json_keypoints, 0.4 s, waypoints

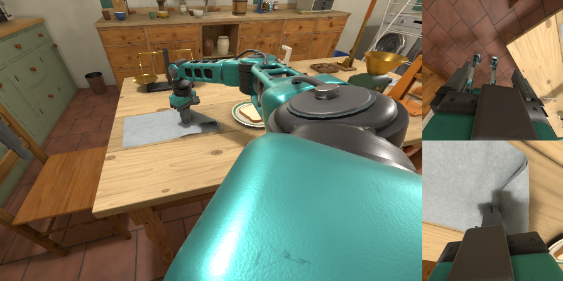R 480 -548 15, 1 0 -100, -21 -98 0, 2. L 451 -42 242, 0 0 -100, 0 -100 0, 94. Camera 82 -72 446, 37 -65 -67, -87 -50 0
{"right": {"points": [479.2, -548.2, 134.6, 482.5, -537.5, 14.6, 478.0, -559.0, 14.6]}, "left": {"points": [450.7, -41.6, 362.4, 450.7, -98.7, 242.4, 450.5, 15.3, 242.3]}}

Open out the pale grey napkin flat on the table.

{"right": {"points": [479.2, -550.4, 138.6, 482.4, -539.6, 18.6, 477.9, -561.1, 18.5]}, "left": {"points": [450.8, -41.8, 362.3, 450.9, -98.9, 242.3, 450.6, 15.1, 242.3]}}
